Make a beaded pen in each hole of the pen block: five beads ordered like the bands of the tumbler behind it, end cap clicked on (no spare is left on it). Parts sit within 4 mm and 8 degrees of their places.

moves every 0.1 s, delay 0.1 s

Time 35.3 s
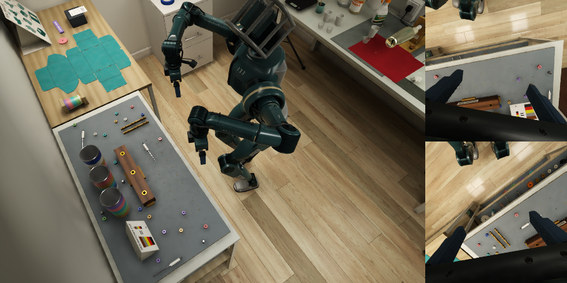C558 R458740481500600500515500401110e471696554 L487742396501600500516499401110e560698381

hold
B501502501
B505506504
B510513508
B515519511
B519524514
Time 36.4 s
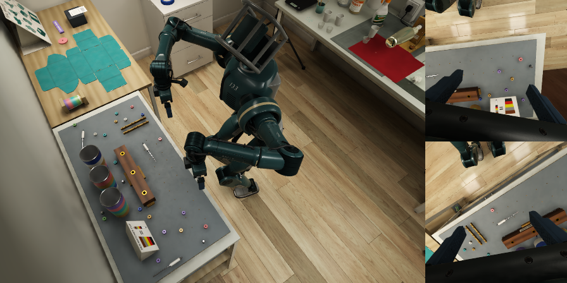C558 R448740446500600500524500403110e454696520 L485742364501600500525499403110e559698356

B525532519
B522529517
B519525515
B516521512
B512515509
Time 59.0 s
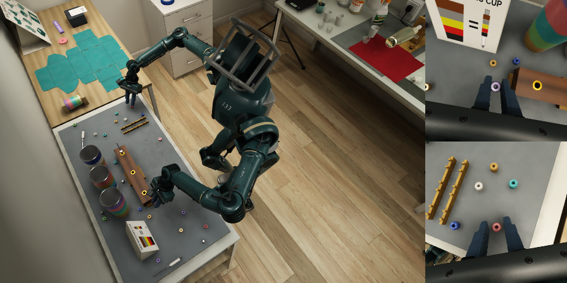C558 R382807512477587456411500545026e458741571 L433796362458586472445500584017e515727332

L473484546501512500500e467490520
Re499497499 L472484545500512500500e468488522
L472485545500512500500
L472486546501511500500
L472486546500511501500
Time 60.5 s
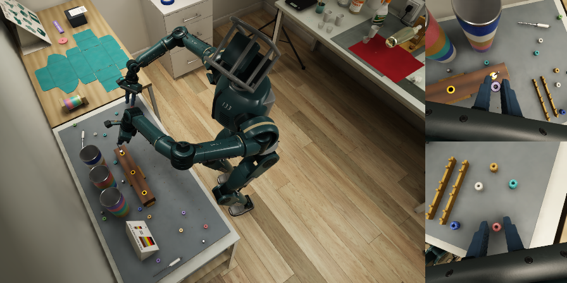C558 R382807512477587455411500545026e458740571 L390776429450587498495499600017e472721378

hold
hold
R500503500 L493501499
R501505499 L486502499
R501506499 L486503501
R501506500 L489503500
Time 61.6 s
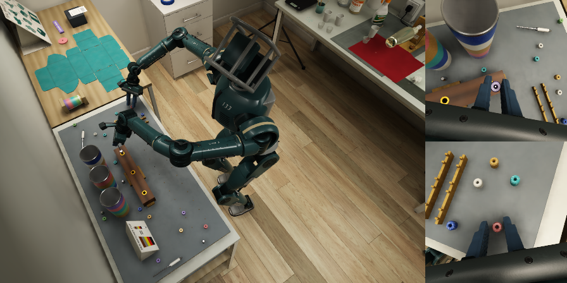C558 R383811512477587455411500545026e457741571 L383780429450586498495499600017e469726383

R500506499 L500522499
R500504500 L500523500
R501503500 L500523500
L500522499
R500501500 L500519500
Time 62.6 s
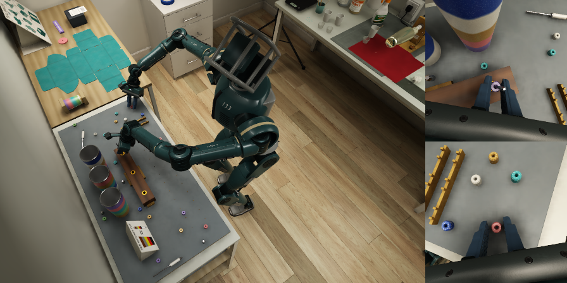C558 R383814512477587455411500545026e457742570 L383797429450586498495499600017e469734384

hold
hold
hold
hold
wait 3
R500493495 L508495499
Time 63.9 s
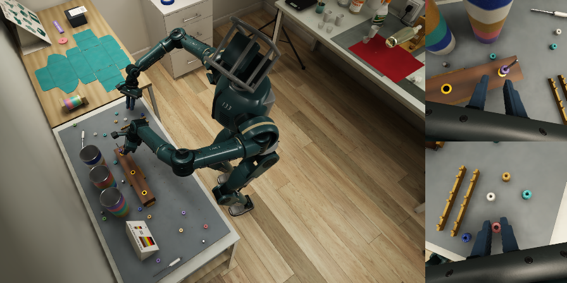C558 R384805501478587455411501545017e455740568 L394791425450587496491500600027e473727374

R504475453e483490481 L532493457500491500500e525485463
R504476453 L529497454500491499500
R504477452500501501500 L525501452500490499500
R504478453 L521505451500490499500
R503478453 L519508450499490499500
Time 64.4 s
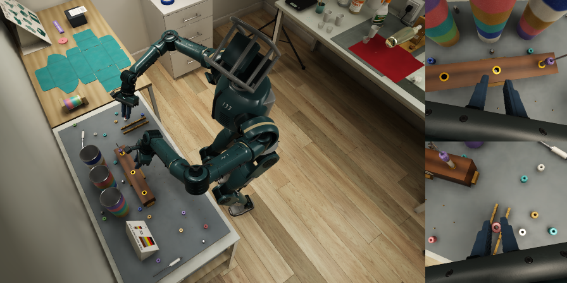C558 R386790472477587456411500546017e443735554 L413787399452587487473499596027e489722350

R503479452 L517510449499490500500e527504475
R503479451 L515513450500490500500e527503478
R502480452 L514514450500490500500
R501482453e487490461 L513516451500491500500
R501485457e490490463 L512518452500492500500
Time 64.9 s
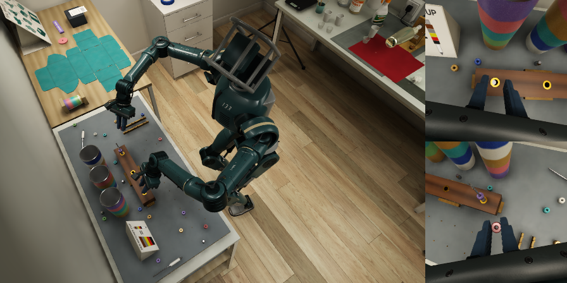C558 R387780448477587456411500546017e435731538 L421793373455587479457500590027e501724339

R500491468499500501500e494493473 L511521455499493500500
R498496480 L509523461499494499500
R498499491 L505520475500495500500
L502515488500497500500
L501508495
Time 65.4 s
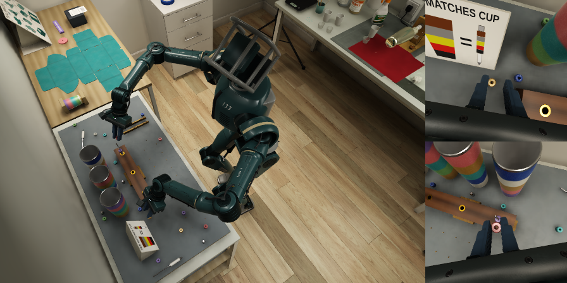C558 R387775433476586455411500546017e432728525 L426805351458587473446500584027e511730333

hold
hold
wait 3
L500499501
hold
hold
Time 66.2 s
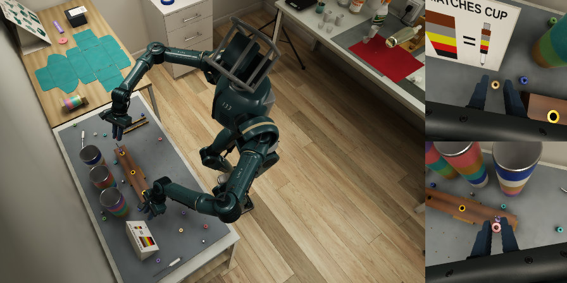C558 R387776433476586455411500546017e432728525 L426806350459587472445501584027e511730333

hold
R497501494 L499503500
R494502489 L499506500
R495503489 L499508500
R496503492 L499508500
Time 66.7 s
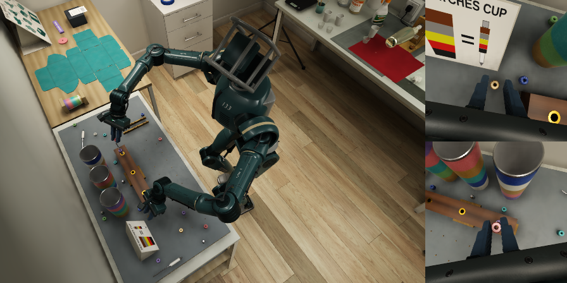C558 R385776430477586455411500546017e431728521 L426808350459587472445501584027e510731333

R498504495 L499507500
R500507498 L499507500
R500512500 L499507500500500501500
R500516501 L500507501
R500522501 L500507500
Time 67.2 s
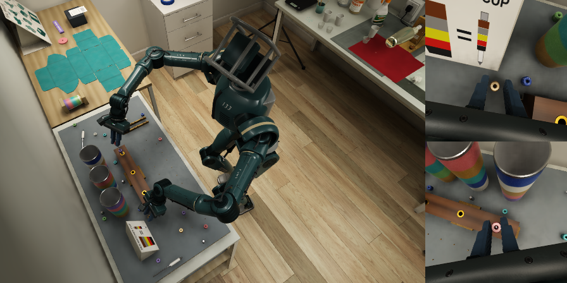C558 R385782428476586455411500546017e431731520 L426812350458586472445500584027e509733334

R501526501 L500506500
R501525501 L500504500
R501521501
R501513500 L500501500
R500506500
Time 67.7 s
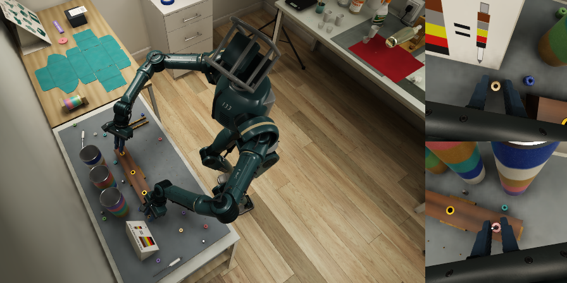C558 R385793429477586455411500546017e431736520 L426814351458586472445500584027e509734334

L500501500
R500500500
hold
R500499500500500500510 L500500500500500500473
hold
R500500500
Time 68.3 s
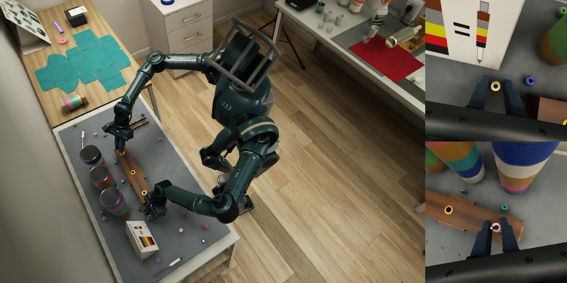C558 R385794429476586455411500546023e431737520 L426814351458586472445500584020e509735334

hold
hold
hold
R502498503 L499491502
R503495508 L498481505500501500500
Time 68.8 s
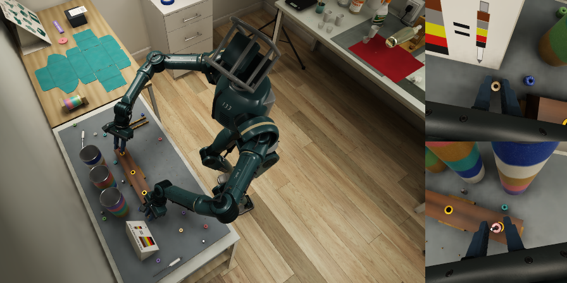C558 R385794429476586455411500546027e431737520 L426814351458586472445500584017e509735334

R504490517 L494469514500503500500e499483501
R505489525500501500500 L491461524500505500500e493479505
R502492532500503499500 L488460531500507500500
R498496536501504499500 L486463536500508499500
R495499537500504500500 L484466539500508499500
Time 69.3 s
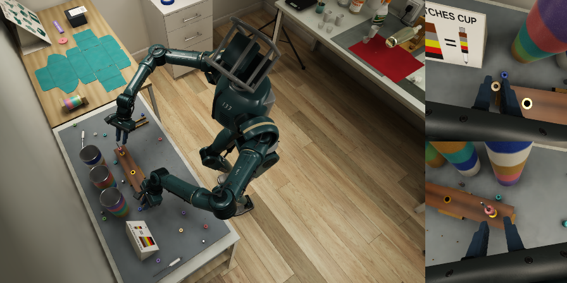C558 R387790440476586456412500548027e433734531 L422797360456586476452500588017e507726336

R493503537500504500500 L483470542500509500500
R492507537500505499500e510499525 L482474544501509500500e477486519
R491508537500505499500 L481478545501509500500e476486522
R491508537501505500500 L480482547500510500500
R492510536501506500500 L480486549500510500500
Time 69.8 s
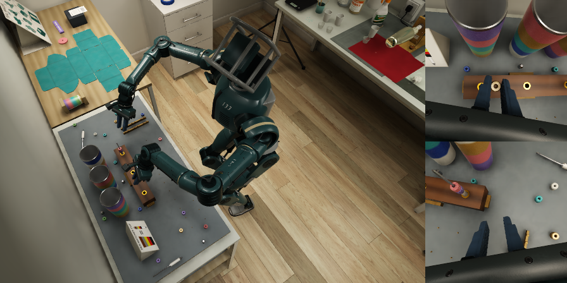C558 R383791460472586458417500555027e438734546 L412781384453587484467500594017e495719346

R492511535500506500500 L480488549500510500500
R492513535500505500500 L479491549500510501500
R492515535500504500500 L478493549501509501500
R492516532500504500500 L477495548501508500500e476500537
R494518526500504500500 L475498545500507500500e478501539
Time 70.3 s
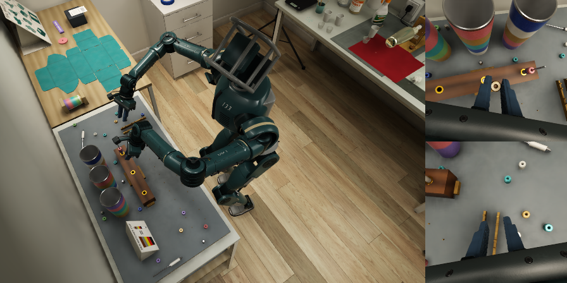C558 R379799482468587461423500564027e446738558 L399775414451587494486500599017e478717367

R495518519500503500500 L475500540500506501500
R497515511 L479503527501504501500
R499509504 L485504513500503500500
R500504501 L492501504
R500501500 L498500501
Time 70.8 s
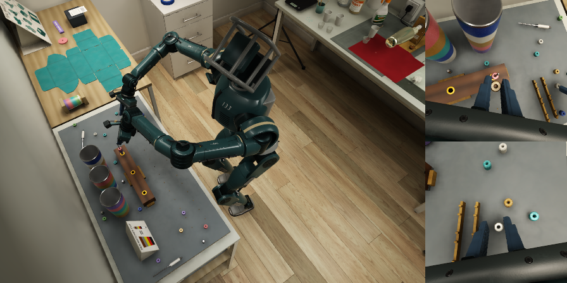C558 R377806489467587463425500567027e447740560 L388776429451587498495500600017e471720380

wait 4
L500500499
hold
hold
hold
R500503500 L495501500
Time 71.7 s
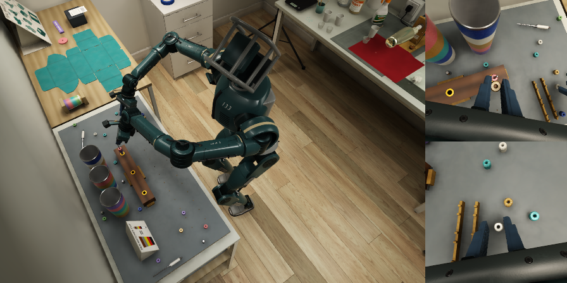C558 R377806489467587463425500567027e447740560 L388776429450587498495500600017e471720380

R500506500 L490503500
R499507500 L489503500
R500507500500501500500 L491502501
R501507500 L495504500
R500507500 L499507500
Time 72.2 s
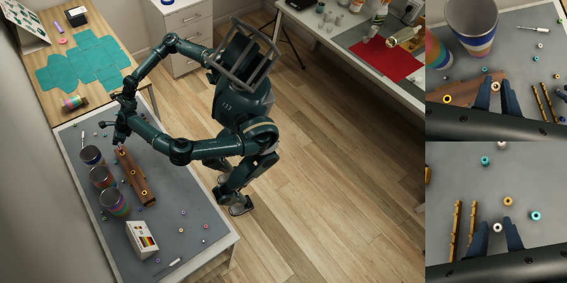C558 R377810489466587463426500567027e447741559 L384777429451587498495500600017e470723384

R499507500 L500511500
R500507500 L500513500
R500506501 L500517500
R500505501 L500520500
R500503500 L499520500
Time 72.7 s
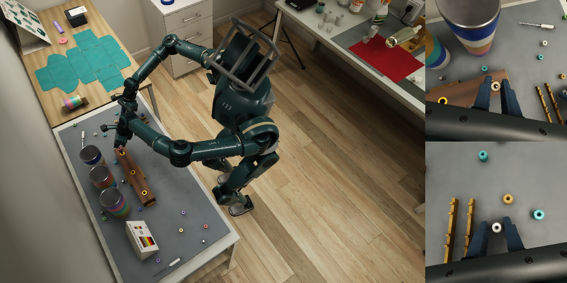C558 R377813489466587463426500567027e446742559 L384786429451587498495500600017e469727384

R500502500 L499516500
L500511500
R500501500 L500505500
hold
hold
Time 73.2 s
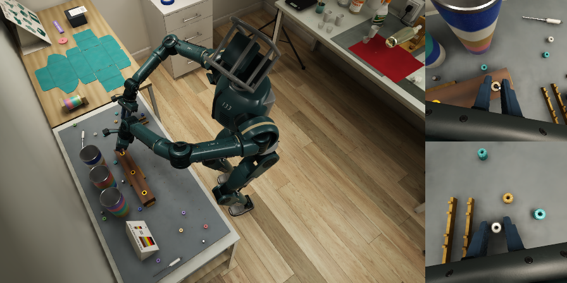C558 R377814489466587463426500567027e446743559 L383791429450587498495500600017e469730384

R500500500500500500474 L500500500500500500510
L500500500500500500509
hold
hold
hold
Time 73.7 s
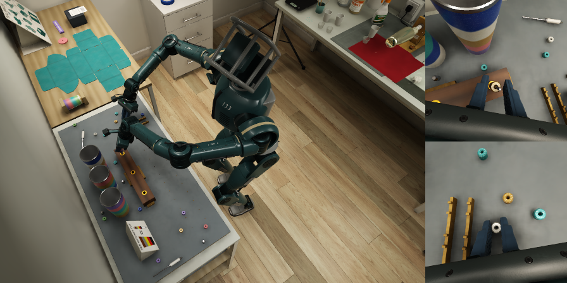C558 R377814489466587463426500567016e446743559 L383791429450587498495500600026e469730384

hold
R501493497 L510495499
R502486492 L521490496500498500500
R505477481501498500500 L533487483501494499500
R507472471500496499500e491487489 L542489469501490498500
R508470464500495499500 L540494455501486497500
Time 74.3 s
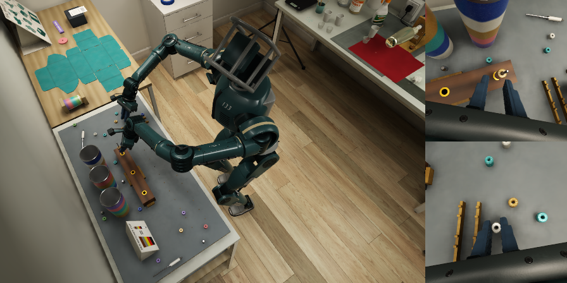C558 R378807483467587463425500566016e444739556 L394787424451587495489499599026e474723371

R510471462500495500500 L533499447502483496500e524490461
R510472461500494500500 L525502441502482495500e524495465
R509472461500493500500 L519503438502481495500e524497469
R509473459500493500500 L515505437502481496500
R509475459500494500500 L512508438502481496500
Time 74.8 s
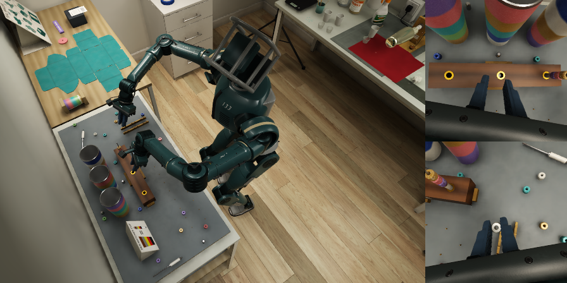C558 R383792464472587460418500558016e439734548 L409786397460590485460497592026e485720355

R508475459500494500500 L510515439502481495500
R508476459500494500500 L508522443501482496500
R506479460500495500500 L505532452501484497500
R505483463499496500500 L504539464501487497500
R502490472499497500500 L502533480500492498500
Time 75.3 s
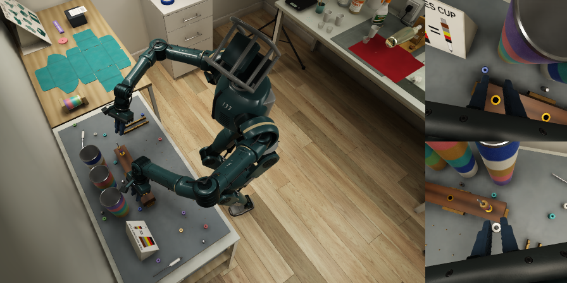C558 R387778439477587457412500548016e432729529 L414799363474594476430499571026e494728345

R500496483 L500523493500495499500
R499498493500499500500 L500512499
R499500498
hold
hold
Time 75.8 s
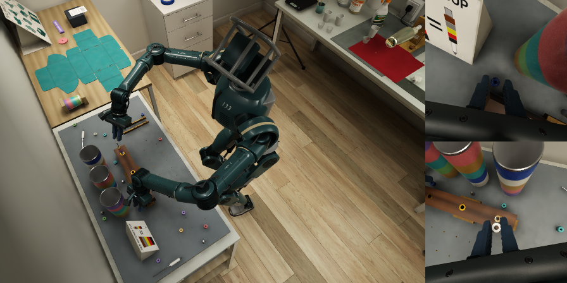C558 R387776433478587456411500545016e431729524 L414808359477594475425500566026e493732345

R498500496 L499502500
R496501492e499497490 L499506500e497499502
R496502491 L499508500
R496502493 L499506500
R498504496 L500507500
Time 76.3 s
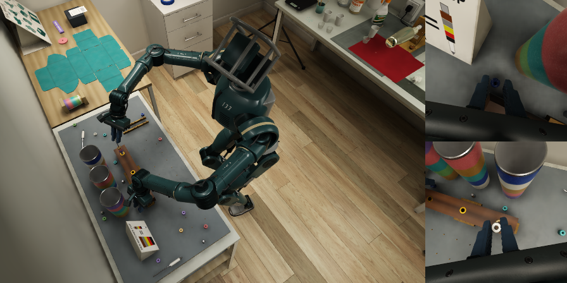C558 R386776430478587456411500545016e431728521 L414810359477594475425500567026e492732346

R499507499 L500508500
R499512500 L500508500
R500516500 L499506500
R500518499 L499504500
R500519499 L500503500
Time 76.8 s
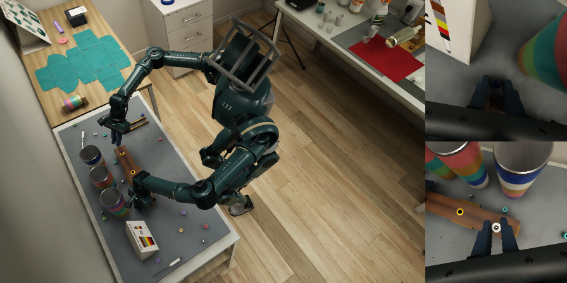C558 R385782429478587456411500545016e431731520 L414814359477594475425500567026e491734346

R500513500
R500506500 L500501500
hold
hold
R500500500500500500510 L500500500500500500474
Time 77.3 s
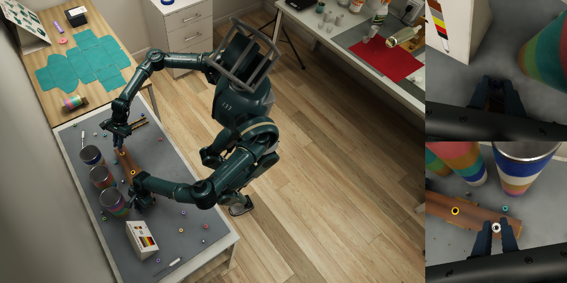C558 R385787429478587456411500545016e431733519 L414814359477594475425500567026e491734347

hold
hold
hold
hold
hold
R502497504 L500492500
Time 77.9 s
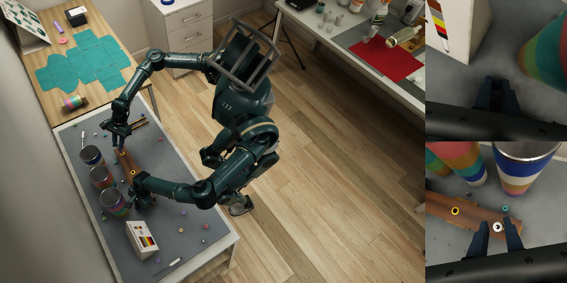C558 R385787429478587456411500545026e431733519 L414815359477594475425500567017e491734347

R504495509500501500500 L500481501500501500500
R506493516499504499500 L500467503500504500500
R508492522498508498500 L499456505500507500500
R509491526497513497500 L497451509500509500500
R509492527496517496500 L496451515499511499500
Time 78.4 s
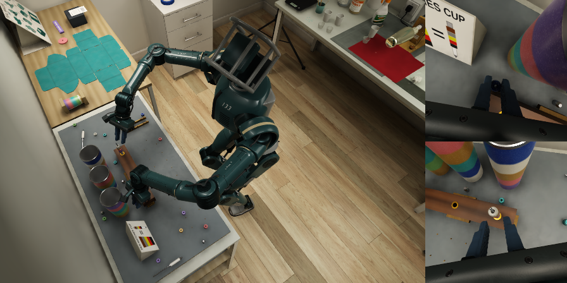C558 R388784437475586456415503553026e432732527 L413798361475594477431499572017e493728345

R508495526496519495500 L494455522499512499500
R507495524496520495500 L491460528500512500500e494480510
R506495522496520495500 L489467535500512500500e490482514
R506496521496520495500 L488473541500512500500
R506497522496520495500 L487481545500513500500
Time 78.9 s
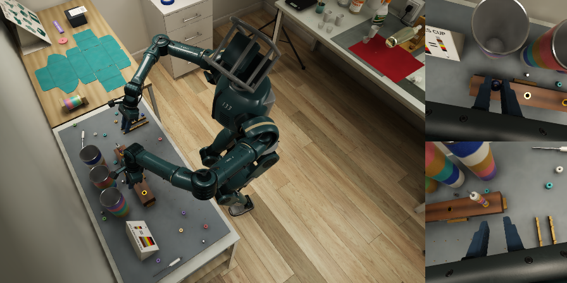C558 R393780451466585460445516582026e437729543 L408775379470594483451501587017e489716351

R506497522496520495500 L487487547500514500500
R506497521496520495500 L486491548500513500500
R507497521496520495500 L486495549501513500500
R507497523496520495500 L486498549501513500500
R507496523496520496500e510495516 L486500550500512501500
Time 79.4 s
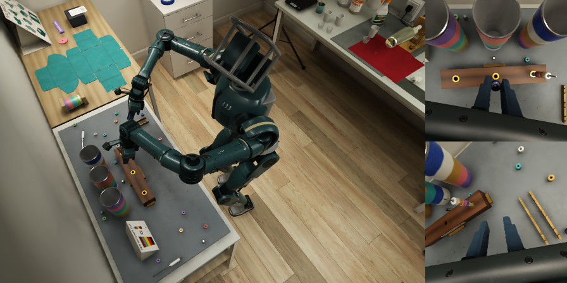C558 R397779464460586468481527594026e442729552 L401770406468594491475500597017e479715366

R507497524496519496500 L487503550500511501500
R508498525496519495500 L486506548500511500500
R508498523497516495500 L484510539500509500500
R506498520498513497500 L483513527500506501500
R504499515498509498500 L483512513501504501500
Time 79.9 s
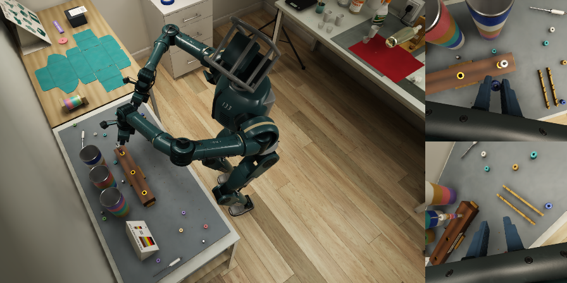C558 R401777477457587475514533593026e448728561 L392774429466594497492501600017e470720384

R503499509499505499500 L485508503501503500500
R502500504500502499500 L492504500500502500500
L498501500
hold
hold
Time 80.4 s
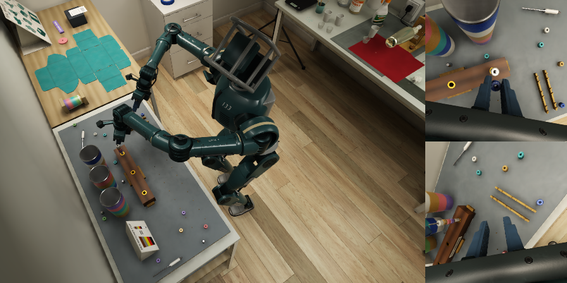C558 R402777479457587477519534592026e449728563 L389777430466594498495500600017e469722388

L493500498
L487501497
L488502499
L491502499
L495504499
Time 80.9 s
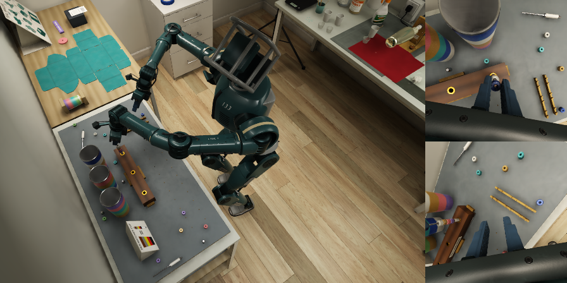C558 R402777479457587477519534592026e449728563 L384777429466594498495500600017e468724393

L498507499
L500509500
L501510501
L501511500
L501511499
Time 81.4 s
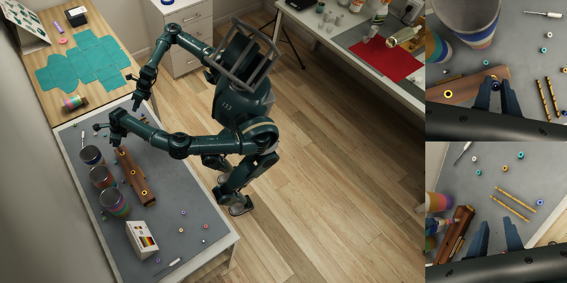C558 R402777479457587477519534592026e449728562 L383782429466594498495500600017e467727392

L501508499
L500504500500500500510
L500501500500500500509
hold
L500500500
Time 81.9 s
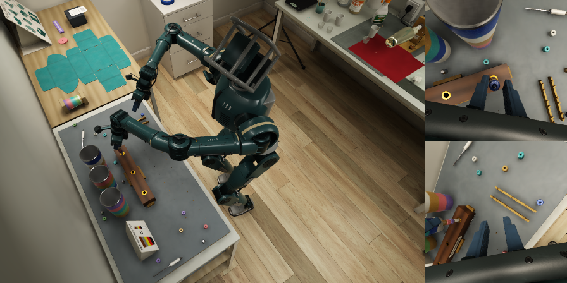C558 R402777479457587477519534592026e449728562 L384784429466594498495500600026e467728392

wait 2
R500499493502496501500 L505497500
R501499485504490503500 L511494498
R502500476508483505500 L520491490500499499500
R501501471511477506500 L528491483501498498500
R501501469513474507500 L531493476501497498500e516484460
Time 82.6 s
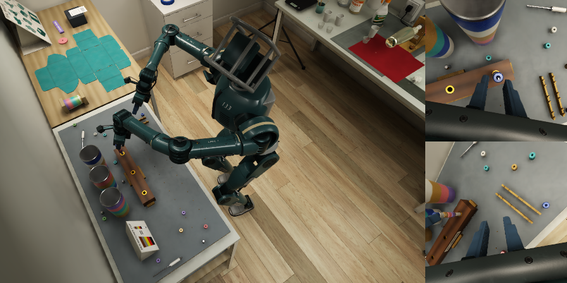C558 R402777471457587476499526597026e444727555 L390781426467594498494500600026e470724381

R501502471513473508500e486491474 L531496471501497497500
R500502473513472508500 L529499467501497496500
R500502474513472508500 L527501465501496496500
R500503475513473507500 L525503464501496496500
R499502476513473507500 L524503463501496496500
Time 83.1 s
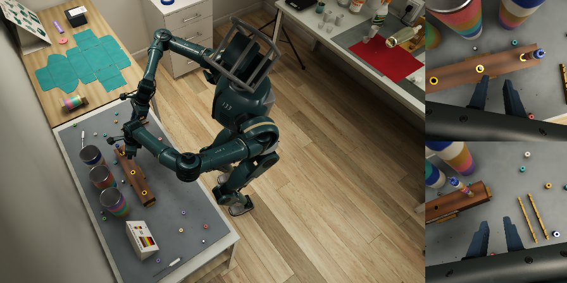C558 R402778457457587476452501588026e438724544 L405780411471596498488499599026e478720364

R499502476512473508500 L523504463501496496500
R499503477512473508500 L521505463501495496500
R499504478513473508500e495493478 L520506462501495495500
R499504479513473508500e496492478 L520506461502495495500
R498503479513473508500 L519506462502495496500
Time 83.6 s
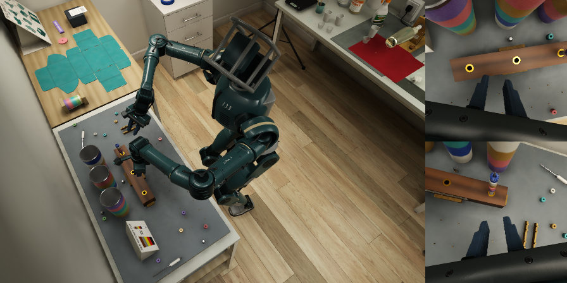C558 R401780443457587475415471544026e433721529 L418783388480598498479498598026e493721346

R498504479513472508500 L518507462501495496500
R498505479513472508500 L517507461501495495500
R497505479513473508500 L517507461501495495500
R497505480513473508500 L516508461502495495500
R497506480513473508500 L516508461502495495500e519502489
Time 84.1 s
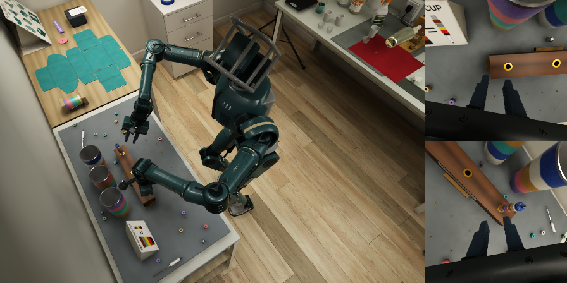C558 R400782432457587475411454493026e432720519 L427786368487599499470497595026e503724338

R496506480513473508500 L516508460501495496500
R496506480513473508500 L515507460501495496500
R496507480512473508500 L515509461501495495500
R495508480512473508500 L514509461501495495500
R494508480513473508500 L514509460501495496500
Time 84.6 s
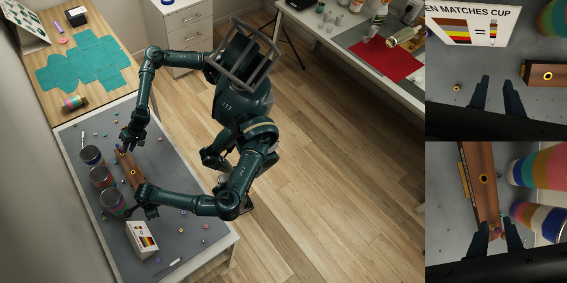C558 R398786420458587474440452436026e432721505 L437792344497600502460497592026e513727333

R494508480513473508500e503501477 L514509461501495496500
R494509480513472508500 L514510461501495496500
R494510479513472509500 L512510461501496496500
R494512479513473509500 L512511461501496497500
R493513479513473509500 L512512461501496497500
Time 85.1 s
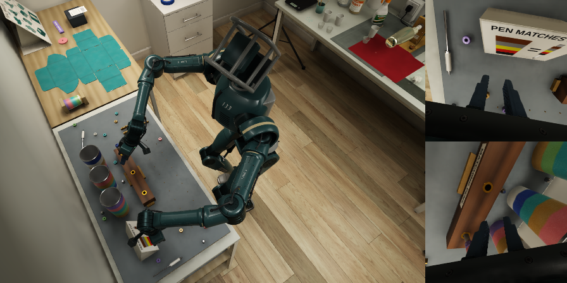C558 R395791410458587473485464408026e433723494 L444796324504600504452498588026e515730331

R492515479513473508500 L512513461501496497500
R492516478512473508500 L511514463501497497500
R492519479512474508500 L510515466500497497500
R493521482511476508500 L508515473500498498500
R495518489508482506500 L505513482500498499500
